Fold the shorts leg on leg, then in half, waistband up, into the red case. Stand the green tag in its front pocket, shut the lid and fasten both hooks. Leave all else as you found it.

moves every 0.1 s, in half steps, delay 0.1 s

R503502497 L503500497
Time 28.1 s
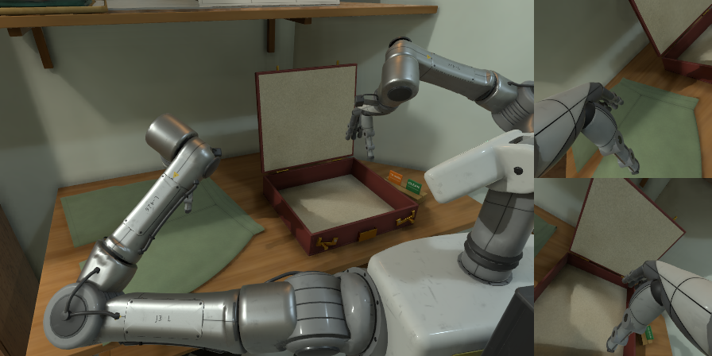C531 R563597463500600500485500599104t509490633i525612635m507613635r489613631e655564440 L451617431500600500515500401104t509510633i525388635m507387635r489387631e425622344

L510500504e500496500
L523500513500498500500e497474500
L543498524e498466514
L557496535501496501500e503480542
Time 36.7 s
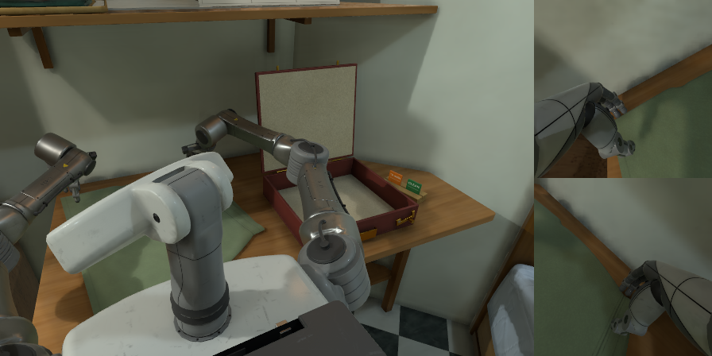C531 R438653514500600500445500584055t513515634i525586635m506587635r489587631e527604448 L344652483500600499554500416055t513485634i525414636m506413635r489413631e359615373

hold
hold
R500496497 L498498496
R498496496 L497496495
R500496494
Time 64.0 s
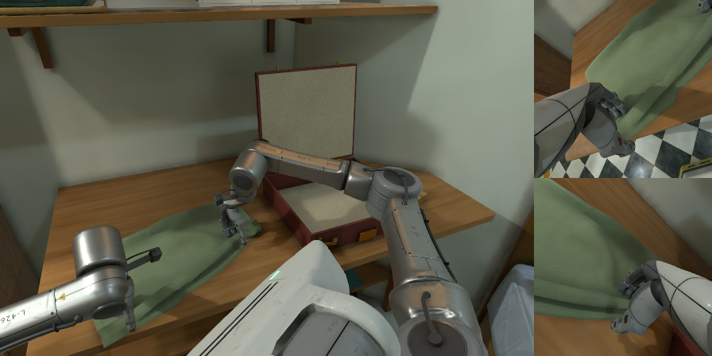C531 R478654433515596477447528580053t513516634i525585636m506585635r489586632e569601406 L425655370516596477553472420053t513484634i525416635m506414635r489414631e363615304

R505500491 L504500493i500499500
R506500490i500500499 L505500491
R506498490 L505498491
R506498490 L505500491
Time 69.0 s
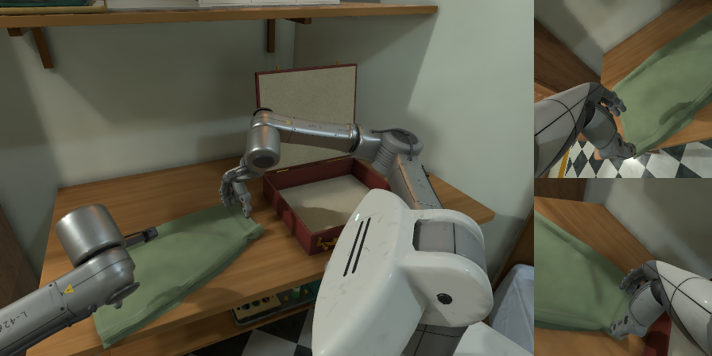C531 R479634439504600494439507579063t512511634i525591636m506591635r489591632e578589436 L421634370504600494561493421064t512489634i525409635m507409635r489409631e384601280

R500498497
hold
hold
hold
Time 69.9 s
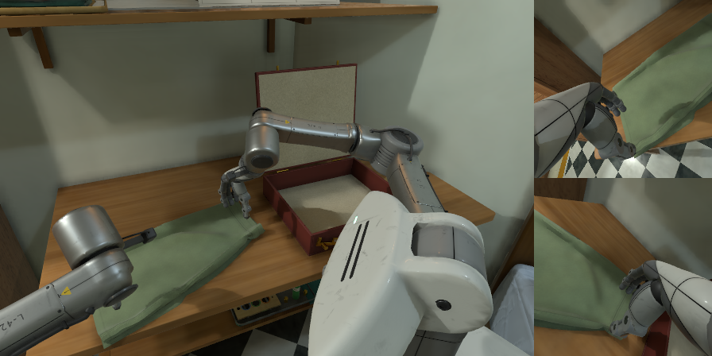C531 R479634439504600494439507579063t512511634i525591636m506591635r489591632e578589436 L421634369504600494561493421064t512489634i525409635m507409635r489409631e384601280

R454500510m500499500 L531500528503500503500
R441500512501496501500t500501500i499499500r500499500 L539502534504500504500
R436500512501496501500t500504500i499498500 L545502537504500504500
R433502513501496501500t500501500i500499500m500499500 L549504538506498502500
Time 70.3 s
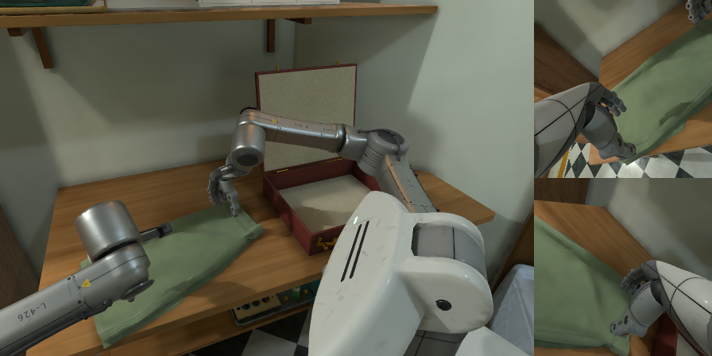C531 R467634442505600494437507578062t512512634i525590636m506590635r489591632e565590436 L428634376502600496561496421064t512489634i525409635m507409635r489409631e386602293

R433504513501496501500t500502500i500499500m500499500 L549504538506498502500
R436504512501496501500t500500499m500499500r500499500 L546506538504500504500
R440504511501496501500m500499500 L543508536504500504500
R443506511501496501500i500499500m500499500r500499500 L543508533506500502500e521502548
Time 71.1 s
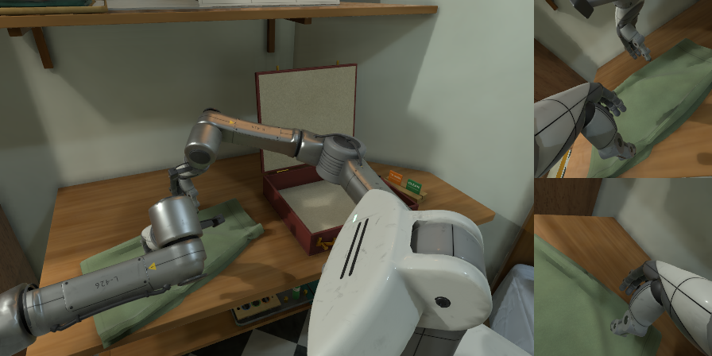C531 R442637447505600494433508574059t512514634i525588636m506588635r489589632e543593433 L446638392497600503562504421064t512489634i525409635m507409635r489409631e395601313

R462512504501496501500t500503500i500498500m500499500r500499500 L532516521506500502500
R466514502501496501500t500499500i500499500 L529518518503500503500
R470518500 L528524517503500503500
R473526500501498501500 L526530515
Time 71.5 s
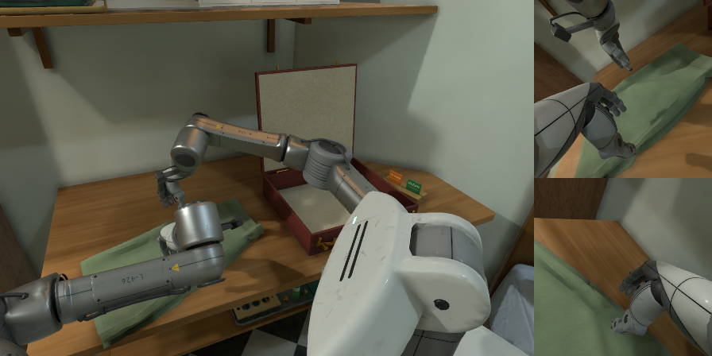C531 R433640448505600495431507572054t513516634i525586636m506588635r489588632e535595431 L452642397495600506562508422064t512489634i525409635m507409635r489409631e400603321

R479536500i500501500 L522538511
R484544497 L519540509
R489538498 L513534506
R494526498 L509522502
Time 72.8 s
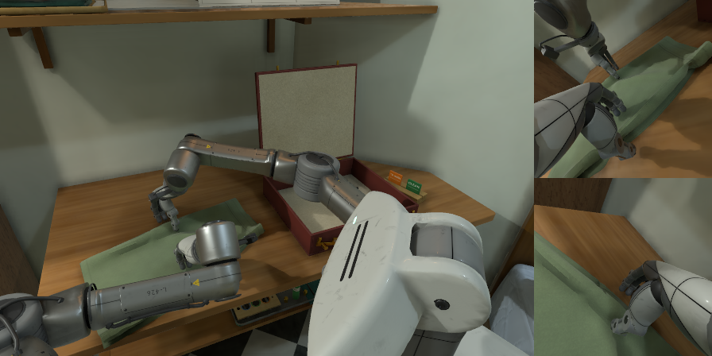C531 R427655448505600496430506571056t513515634i525587636m506587635r489588632e530602429 L458656401494600507562509422064t512489634i525409635m507409635r489409631e404612327

hold
R501498499
R501498499 L503500497
R501500499 L501502499
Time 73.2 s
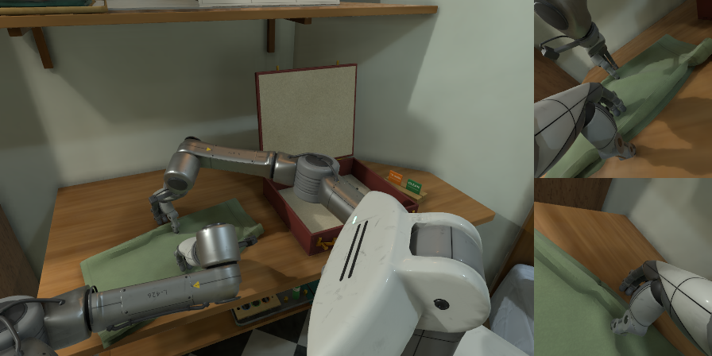C531 R427656448505600496430506571056t513515634i525587636m506587635r489588632e530603429 L458657401494600507562509422064t512489634i525409635m507409635r489409631e404613327

R500504497 L500502497
R500504497 L500504497
R501506499
R501504499
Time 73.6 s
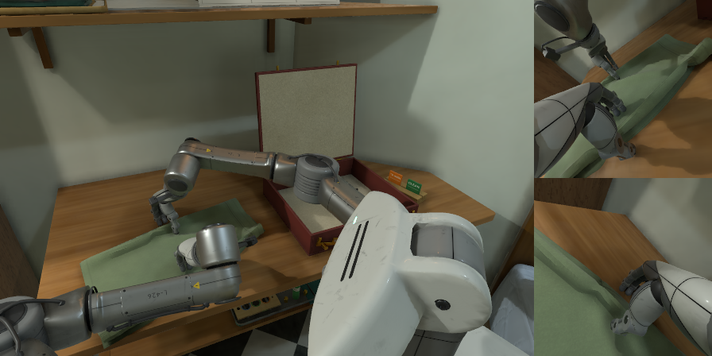C531 R427657448505600496430506571056t513515634i525587636m506587635r489588632e530604429 L458657401494600507562509422063t512489634i525409635m507409635r489409631e404614327

R503504497
L500506500
R501506499i500499500
R501506499m500499500
R501506499499500499500
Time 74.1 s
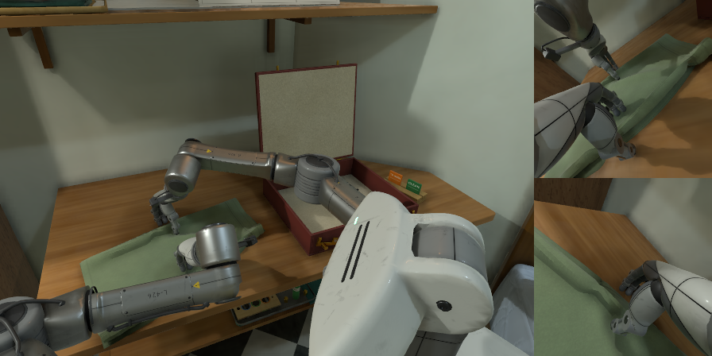C531 R427657448504600496430505571056t513515634i525587635m506587635r489588632e530604429 L458657401494600507562509422064t512489634i525409635m507409635r489409631e404614327

L500504497
Ri501500500
R503506497m501500500 Lt500501500
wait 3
R501506496501500501500 L500506500497500497500
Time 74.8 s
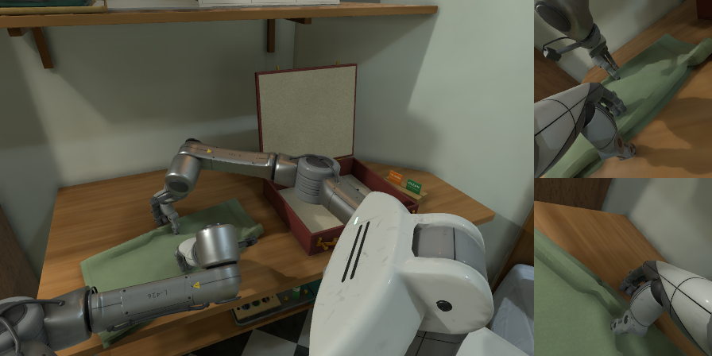C531 R427657448504600496430505571056t513515634i525587635m507587635r489588632e530604429 L458657401494600507562509422063t512489634i525409635m507409635r489409631e404614327

R501508496503498503500i500499500 L499508501494500495500
R503506497501498501500t500501500 L500506500496500496500
Rm499501500
R501506499
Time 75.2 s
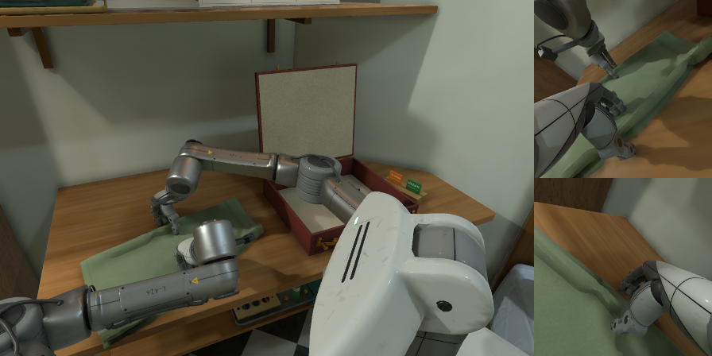C531 R427658448502600497429504571056t513515634i525587635m506587635r489588632e531604429 L458658401497600504562505422064t512489634i525409635m507409635r489409631e404614326

Lt500501501
hold
R501508499m500500501 L500506497i501500501m500499501
Lt500502500
Rt500502500i500498500m500499500r500498500 Li500502500m500502500r500502500
R503508497t500503500r500495500 L499506501i500499500m500501500
R504508496t501510500i499495500m500497500r500494500 Lt500493499i500504499m500503499r500505500
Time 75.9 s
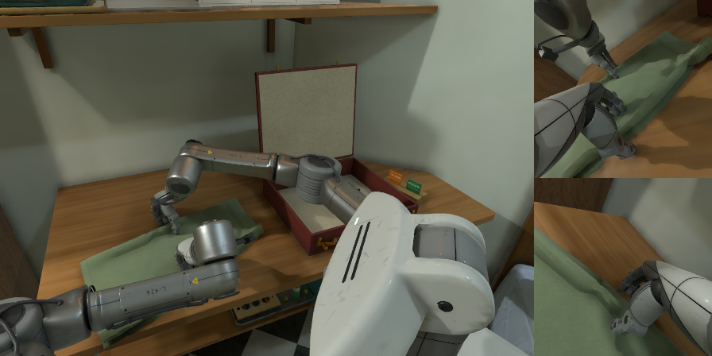C531 R427658448502600498429503571055t513515634i525586635m506587635r489587632e531605429 L458657401497600504562505422063t512489634i525410636m507409635r489410631e404614326

R504506496t501520497i499490499m500494499 L497506500t501479497i499511499m500506499
R504506496t502524496i499487498m500493499r500497500 L496504502t502474496i499514499m500507499r500504500
R504506496t503530492i499485497m500491498r500495500 L497504503t502468492i499520497m500513498r500505500
R503506497t501518496i500492499m500493499r500494500 L499504501500500500500t500483496m500512499r500508500
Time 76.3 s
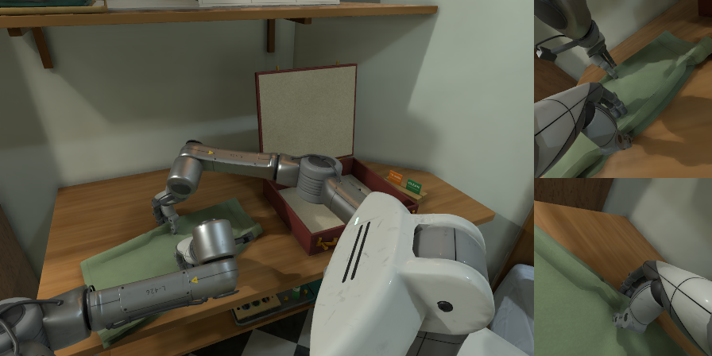C531 R428658447503600497429504571025t516534631i524572633m506578634r489580632e532604430 L458658402497600504562505422027t517463630i524422635m506418634r489416631e404614326

R503506497t499503500i500498501m500496501r500493500 L497506500t498498500i500509499m500508500r500510500
R504504496500500500500t498496502i500501501r500495500 L497504500500500500500t497508504i500501501r500509500
R504506496t498494502i500502501r500498500 L499504501t497511503i500498501m500500501r500503500
R504508496t498491503i501503501m500500501r500501500 L499504501500500500500t497512503i501495501m500498501r500498500
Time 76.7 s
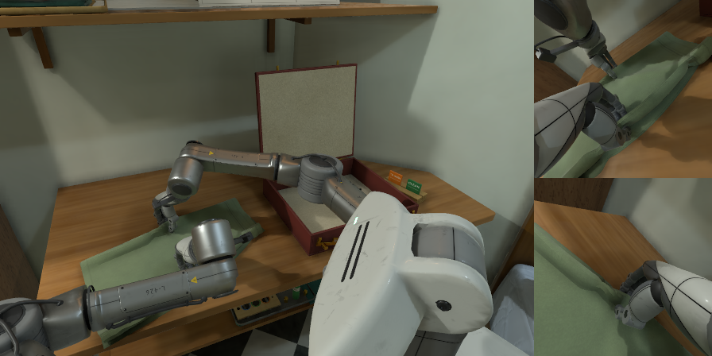C531 R428658447502600497429504571018t517538631i524571634m506575634r489573632e532604430 L457658403497600504562506422018t517462631i524430634m507425634r489426631e404614326

R505508494t498488503i501504501r500503500 L496506502t498513503i501492502m500496502r500495500
R505508494t498491503i501502501r500501500 L496506502501500501500t498510503i501494502m500498502r500498500
R507510495500500497500t498491502m500498500 L496506502t498510502i501495501
R507510495t499494502i500499500r500497499 L496508502t499506502i500499501m500500501r500502500
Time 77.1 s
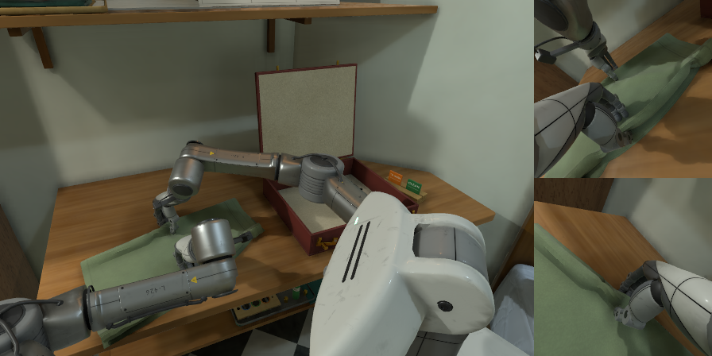C531 R428658446502600497429503571024t516535632i525574635m506575635r489575632e533604430 L457657404496600506562507422028t515469633i525425635m507425635r489422631e404614326

R505510494499500499500t499495502m501500500r500496500 L496508502t499501500i500501500r500505500
R505510494497500497500t500505499i499493498m500498499r500495500 L496508502501500501500t500493499i499505499m500501500r500506500
R505510494t501516495i499487497m500494498 L496506502t501482495i499510497m500505498r500505500
R504508496t502526489i498482494m500491497 L494506500t503472491i499515496m500507498
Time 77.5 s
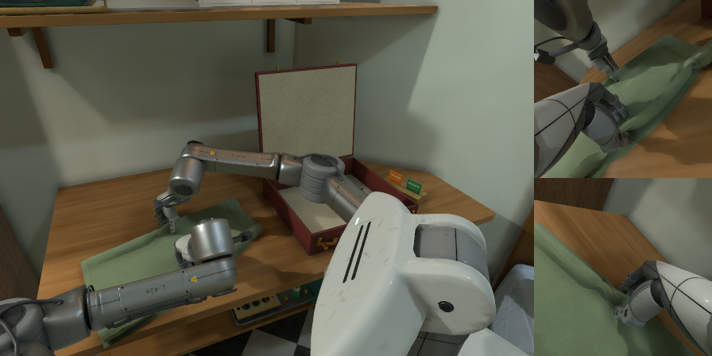C531 R429658445503600496430505571018t517537632i525571634m506573635r489570632e533604430 L456657405496600506562508422024t516468633i524428635m506427635r489428631e404614326

R504508496t503529487i498482494m500491497r500498500 L496504502501500501500t503470487i499517495m500509497r500502500
R504504496499500499500t502522490i498486495m500492498r500497500 L496504502t502475488i498515495m500508498r500503500
R505504494t502522489i498484494r500497500 L497504500503500503500t501481490i498514495m500507498r500504500
R505506494t502522488i498482493m500493498r500496500 L497506500t501481490i498515495m499507498
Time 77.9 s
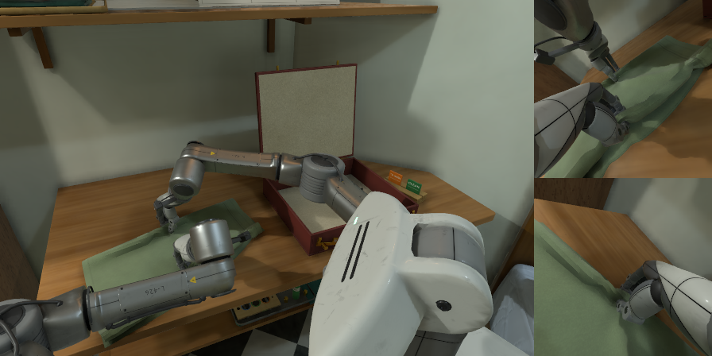C531 R430658445504600496430506571001t519549629i524565634m507566633r489567632e533604430 L455658405495600507562509422000t519451629i524435633m507433633r489432631e404614326

R505506494500500497500t502522489i499481494m499492498r500496500 L496506502501498501500t501480490i498516495m499507498r500503500
R505508494498500496500t502522489 L496506502500498503500t502479489i498517494m500508497
R504508496t502524487i498480492m500492497r500497500 L496506502502500504500t502477488i498518493m500509497r500503500
R505508494t502525487i497479492m500491497r500497499 L496508502503500503500t502476488
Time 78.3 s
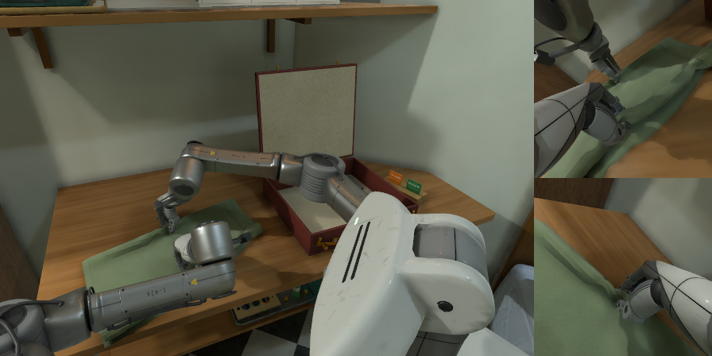C531 R430658444505600495430507571000t519549630i525565634m506564634r489564632e533604430 L455658406493599509562512423000t519451629i524436634m506435633r489435631e404615326

Rt503526486 L496508502503500503500t502476488
R507510495t503526486 Lt502476488i498519493m500509497r500501500
R507510495t503527486i498478491m500490497r500498500 Lt502476487r500501500
R507508495t503527485m500490496 Lt502475486i498520492m500510496r500502500
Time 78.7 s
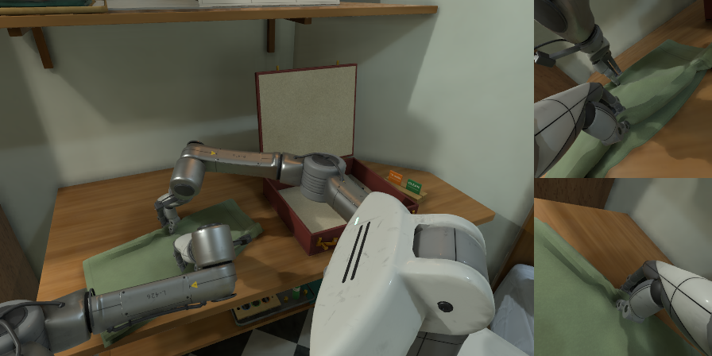C531 R431658444505600495430507571000t519549631i523565635m506564634r489561631e534604431 L454658407491599512562514423000t519451630i524436634m507435634r489438631e404615326

Rt503527485i498477491r500498500 Lt502474486i498521492
Rt503528484i498476490m499489495r500498500 L499506499t502474486m499510496
R503510497t503528484 Lt503474486
Rt503528484 Lt503474486m499511496r500501500
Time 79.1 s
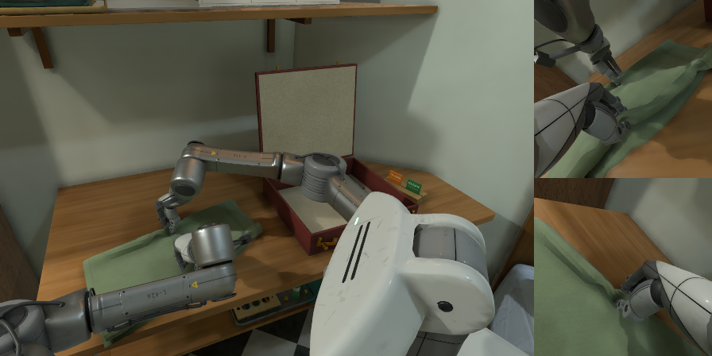C531 R431658444505600495430507571000t519549631i525564635m506564634r489560632e534604431 L454658407491599511562514423000t519451630i526436635m506435634r489439631e404615326

R503508497t503528484 Lt503473486
Rt503528484r500499500 Lt503473485r500501500
Rt503528484 Lt503473485i496521491m500512495r500501500
Rt503528484 Lt503473485
Rt503529484 Lt503473485r500501500
Rt503529484 Lt503473485i493521491r500501500
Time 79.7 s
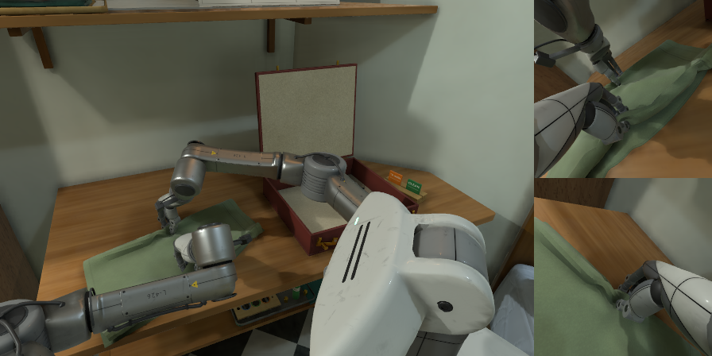C531 R431658444505600495430507571000t518549631i526564635m506563634r489559632e534604431 L454658407491599511562514423000t519450630i529437635m506437635r489441631e404615326

Rt503529484 Lt503473485
Rt503529484 Lt503473485
Rt503529484 Lt503473485i498524490
Rt503529484r500499499 L497508497t503473485
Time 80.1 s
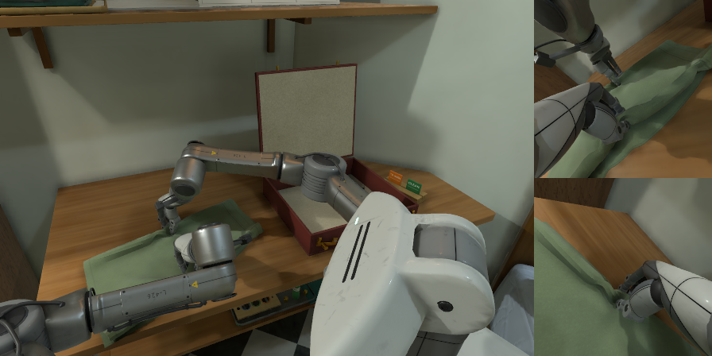C531 R431658444505600495430507571000t519549631i526564635m506563634r489559632e534604431 L454658407491599511562514423000t519450630i522435635m506438634r489441631e404615326

Rt503529484 L497508497500498500500t503473485
Rt503529483 Lt503473485r500501500
Rt503529483 Lt503473485m500511495
R501506499t503529484 L499506499t503473485
R500502497t503529484 L501500496t503473485
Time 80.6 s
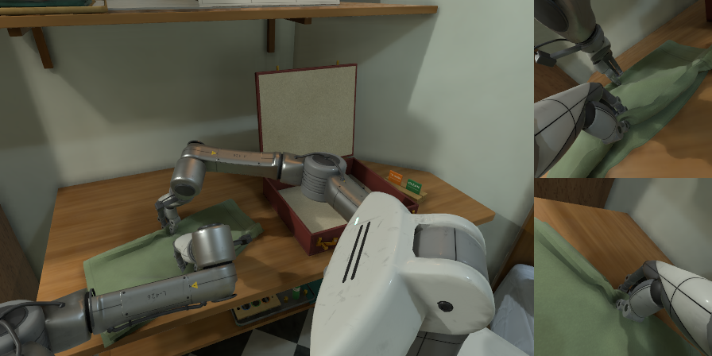C531 R431658444505600495430507571000t519549631i526564635m506564634r489559631e534604431 L454658407491599512562515423000t519450630i527436636m506438635r489442631e404615326

R499496499t503529483 L502496494t503472485m499511495
R499494501t503529483m500489495r500499500 L502494494t503472485
R499492501t503526486i495479491m500489496 L504494493t502476487i495522491m499510495
R499494501t501513495i496487496m501493498r500501500 L505494491t500489495i496514495m500506497r500498500
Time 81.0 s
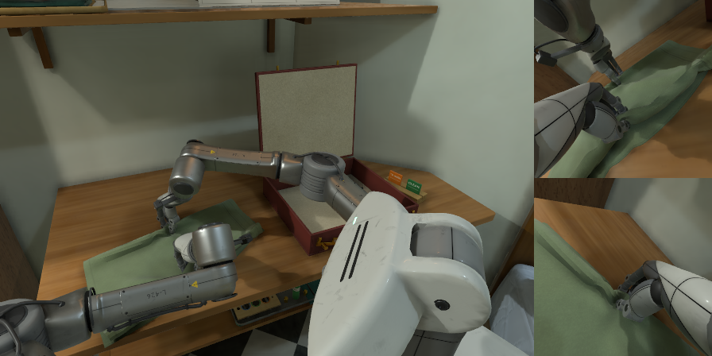C531 R431657444506600495430508571000t519549631i526563635m506563634r489559631e534603430 L455657406491599511562514423000t519449631i527436636m506437635r489442631e404615326

R497496503t498493501i499498499m501501500r500507500 L507496493497500500500t498508502i497503499m500500499r500494500
R497498503t498487503i501502500m501504501r500508500 L507498493t497516503i498498499m500496500r500491500
R495498503t498487503r500505500 L507498493t497514504i499499500m500498501r500495500
R495498503t498488502i500506501m500506501r500505500 L506498490499500499500t498512502i500495500m500495501r500495500
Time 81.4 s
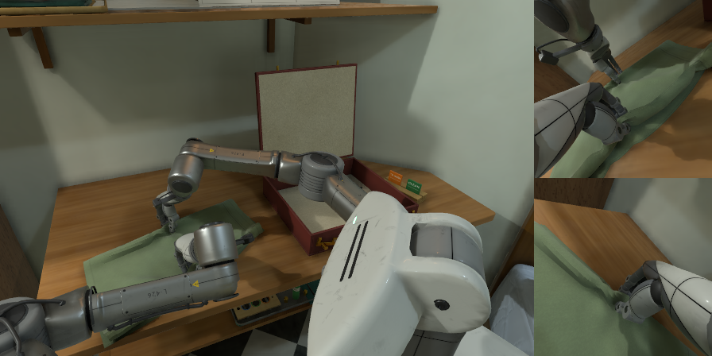C531 R430657445506600495430508571005t517542633i525563635m507563635r489564631e533603430 L456656405491599510562513423004t517457633i525437635m506437634r489436631e404614327

R495498503t499496500i500503500m500503500r500503500 L506498490t499504500i500497500m500497500r500498500
R495498503t499496500i500505500m500505500r500505500 L508498491t499504499i500495500m500495500r500495500
R493498505t500499500i500501500m500501500r500501500 L508498491t500500499i500499500m500499500r500499500
R496496504t499497500i500504500m500504500r500504500 L505498491499500499500t500503500i500497500m500497500r500496500
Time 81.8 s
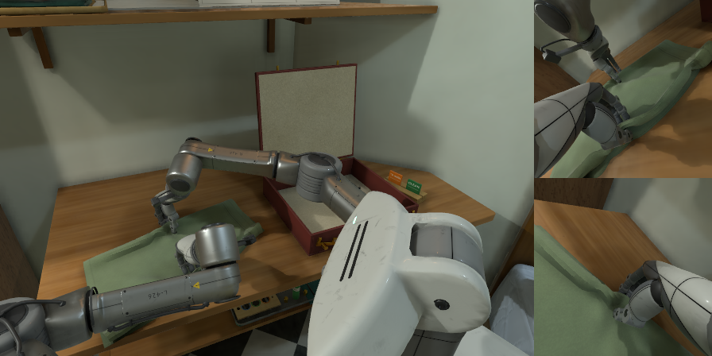C531 R429657446506600495430508571020t516532634i525569635m507569635r489569631e531603429 L457656403492599510562513423020t516468634i525432635m506431635r489431631e404614327

R496496504i500502500m500502500r500502500 L505500491i500497500m500497500
R496498504t499495500i500505500m500505500r500505500 L507500493t499506500i500494500m500494500r500494500
R496498502t500498500i500502500m500502500r500502500 L507498493t500503500i500497500m500497500r500498500
R497496500t499496500i500504500m500504500r500504500 L505496494499500499500t499505500i500496500m500496500r500496500
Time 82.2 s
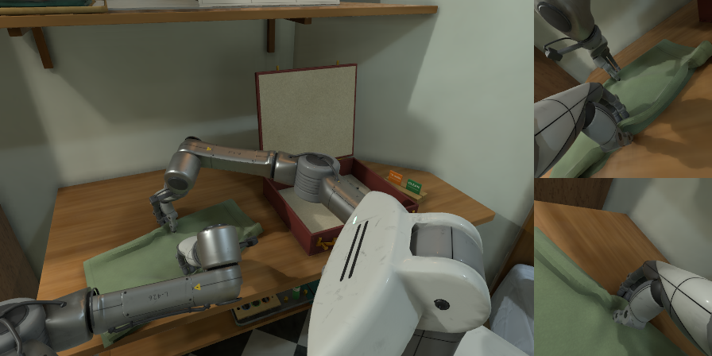C531 R427656448506600495430508571028t515528634i525573635m507573635r489573631e530603429 L458656401492599509562512423028t515471634i525427635m506427635r489427631e404615327

R499494499t500498500i500502500m500501500r500502500 L504496496t500502500i500498500m500498500r500498500
R501492499501500501500t499495500i500505500m500504500r500504500 L501494496497504497500t499505500i500495500m500495500r500495500
R503488497503500503500t500498500i500502500m500502500r500501500 L501490496496506496500t500502500i500498500m500498500r500497500
R501478496503500503500t499496500i500504500m500505500r500504500 L503484497496508496500t499505500i500495500m500495500r500495500
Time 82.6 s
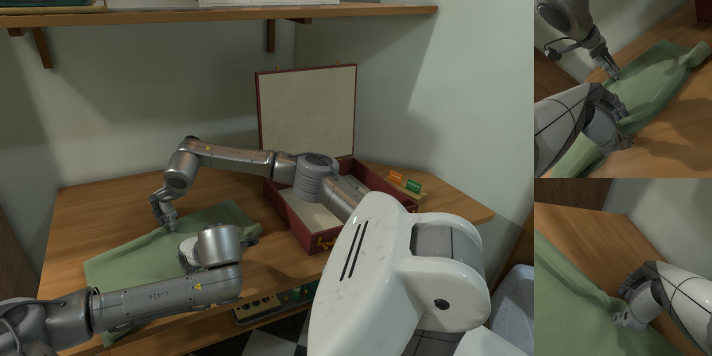C531 R427656448505600495430507571036t514525634i525577635m507576636r489577631e530603429 L459656400494600507562510422037t514475634i525423635m506422635r489422632e404614327

R501470496503500503500t500499500i500501500m500502500r500502500 L503478497494508498500t500502500i500498500m500498500r500498500
R501464499504500504500t499496500i500504500m500504500r500505500 L500472497496508496500t499505500i500495500m500495500r500495500e494476495
R503462500503500505500t500498500i500502500m500501500r500502500 L501468499496508496500t500502500i500498500m500498500r500498500
R503460497502500504500t499495500i500504500m500504500r500504500 L501466499496508496500t499505500i500496500m500496500r500496500
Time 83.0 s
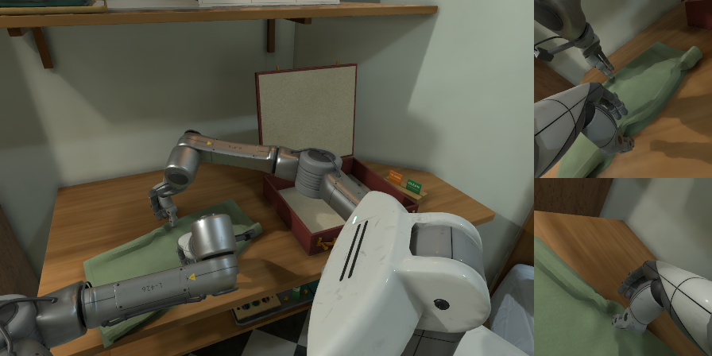C531 R427650448503600498430504571043t514521634i525580635m507581636r489581631e531600429 L459651400497600504557505418045t514480634i525418635m506418635r489418632e403611325

R505460497501502501500t500498500i500501500m500501500r500501500 L499466499496508496500t500502500i500498500m500499500r500498500
R511460502503504500500t499496500i500504500m500504500r500504500 L499466499497510497500t499505500i500495500m500496500r500495500
R522462506500506500500t500499500i500502500m500502500r500502500 L499466499499514499500t500502500i500498500m500498500r500498500
R533458508500506500500t499496500i500505500m500505500r500504500 L499468499499516499500t499505500i500496500m500495500r500496500
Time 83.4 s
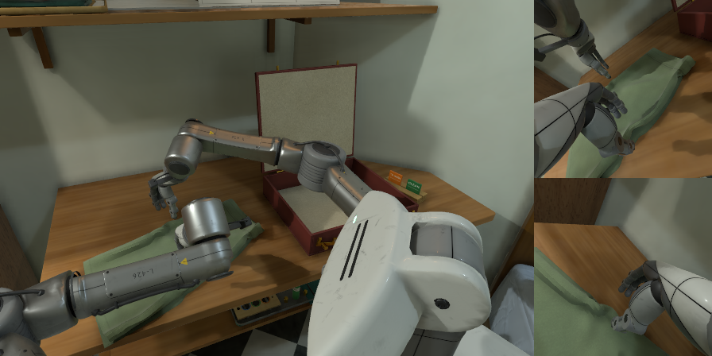C531 R428642448501600499431501572050t513518634i525584635m507584636r489585631e533595430 L459644400500600501551501414054t513484634i525414635m506414636r489413632e402606324

R545456510500504500500t500498500i500501500m500501500r500501500 L496468502500516500500t500502500i500498500m500498500r500499500
R555456514500504500500t499496500i500504500m500504500r500504500 L493466502500518500500t499505500i500495500m500496500r500496500
R563456519500506500500t500498500i500501500m499501500r500502500 L490464502500518500500t500502500i500498500m500498500r500498500
R569452521499506499500t500497500i500503500m499503500r500503500 L489464504500518500500t500503500i500497500m500497500r500496500
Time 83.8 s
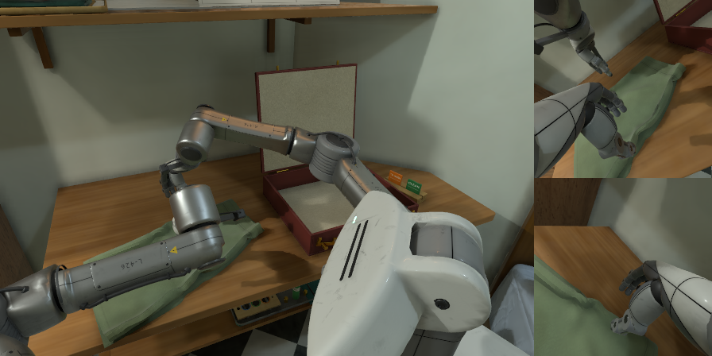C531 R439631452500600500434500575059t512513634i525589636m507589636r489589631e545589433 L458636401500600500538500407064t512489634i525409635m506409635r489409632e399601320

R575450524499506499500m500502500r500502500 L489462504500518500500m500498500
R581450523499506499500i500502500 L486460504500516500500t500502500i500498500m500498500
R565460517 L489468504500512500500
R530480508 L494486500501506499500
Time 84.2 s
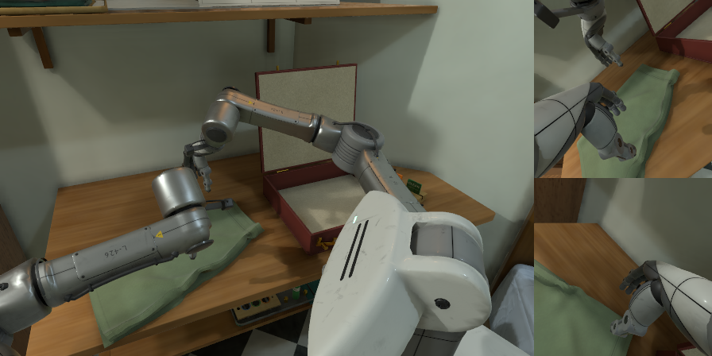C531 R454622456500600499437501578063t512512634i525590636m507591636r489591631e556585435 L455629402500600500527500404068t512491634i525407635m506407635r489406632e398597318

R504494501501500499500
L497500497500500500500
hold
hold
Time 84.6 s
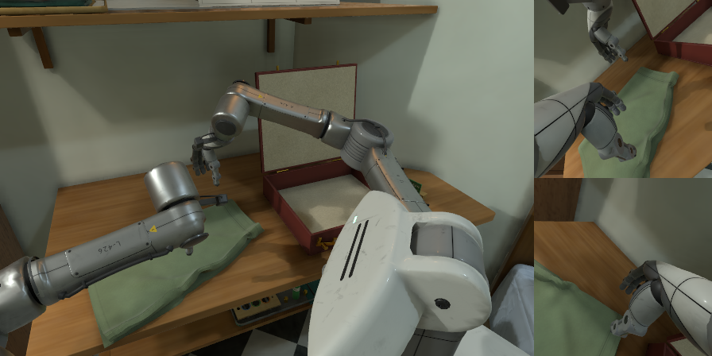C531 R457620458501600499437501578063t512511634i525591636m507591636r489591631e559584435 L454628402500600500524500403069t512491634i525406635m506407635r489406632e397597317

R509498492 L500498503500504500500
R518500486500502500500t500499500m500501500r500501500 L496500510500508500500e497502497
R529500480500504500500 L494502516500514500500e500504500
R535500475i500501500 L493502520501518501500e499506499
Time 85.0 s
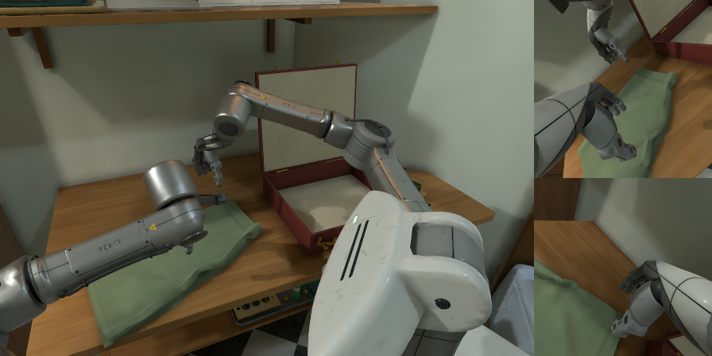C531 R459620456501600500438501578063t512511634i525591636m507591636r489591631e561584435 L454628403500600500521500402069t512492634i525406635m506407635r489406632e397597317

R541500472500504500500 L492504525503520500500
R543502469499504499500 L490504526501522499500
R545502467499504499500 L489504528500524500500
R546502466499504499500t500499500m500501500r500501500 L489504528500524500500
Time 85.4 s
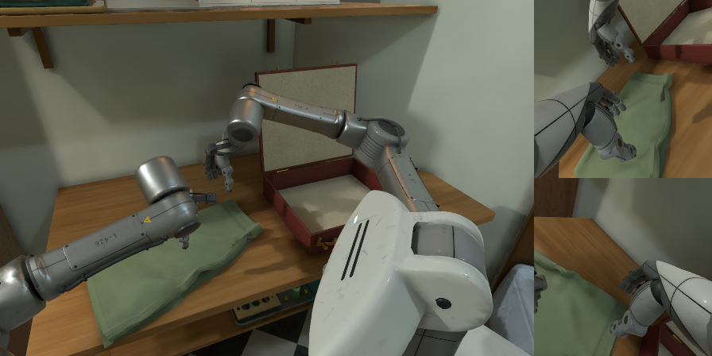C531 R468621451500600500440500580065t512511634i525592636m507591636r489592631e570583435 L452629409500600500506500400069t512492634i525406635m506407635r489406632e397598317

R546502466499504499500 L489504528503524500500
R545500467500504500500i500501500 L489504528503524500500
R545500467500506500500 L489504528501524499500
R548502467t500499500 L489504528500524500500
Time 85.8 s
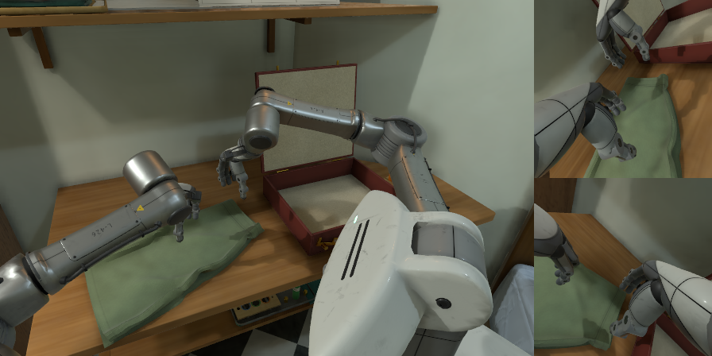C531 R479621443500600500443500582066t512510634i525592636m507592636r489593631e581581434 L450630417500600500484500401069t512492634i525406635m506407635r489406632e398600319

R545502467499504499500 L489504528501522501500
R545502467499504499500m500501500r500501500 L490502529503522500500
R546502466499504499500 L489504528501524499500
R546500466499504499500i500501500 L489504528500524500500
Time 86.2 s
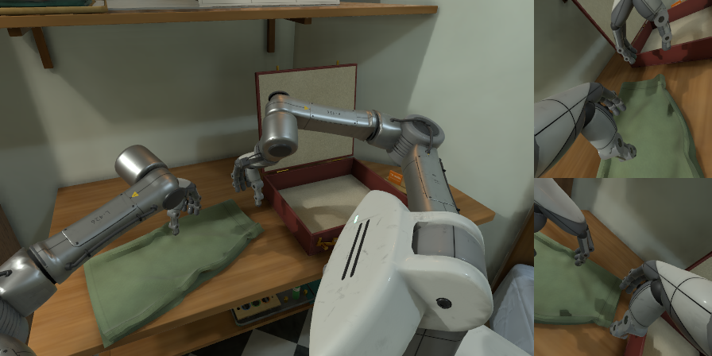C531 R488622437499600500446500584067t512509634i525592636m507593636r489593631e588581432 L448631423500600500469500405069t512492634i525406635m506407635r489406632e400600322

R545500467500506497500 L489504528500524500500
R543502469 L489504528503522500500
R541500469500504500500 L490504526503520500500
R537500474t500499500m500501500r500501500 L491502522500520500500
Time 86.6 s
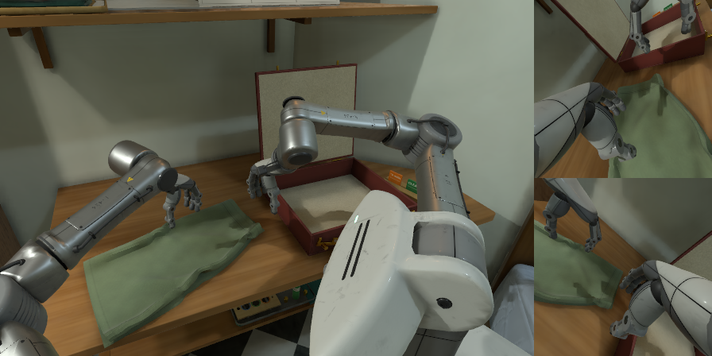C531 R498623431500600500449500586068t512509634i525593636m507593636r489594631e596579430 L445633430500600500452500412069t512492634i525406635m506407635r489406632e404601327

R527500479499502499500 L494500516500516500500
R520500483499502499500 L495500509501510501500
L495500503
R502498494 L499498499
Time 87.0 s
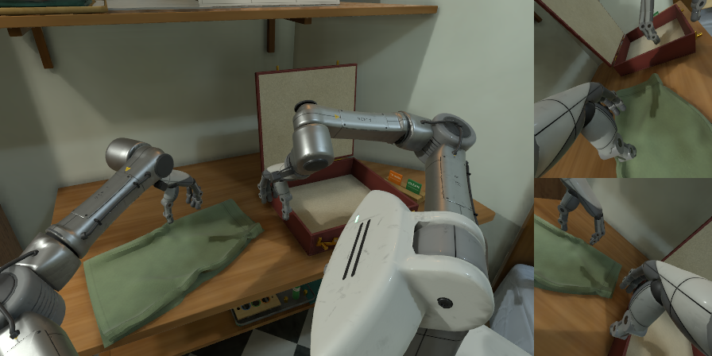C531 R505624426500600500451500587069t512509634i525593636m507594636r489594631e602578428 L443634434500600500441500419069t512492634i525406635m506407635r489406632e408602332

hold
L500498497500500500500
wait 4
R498498496
hold
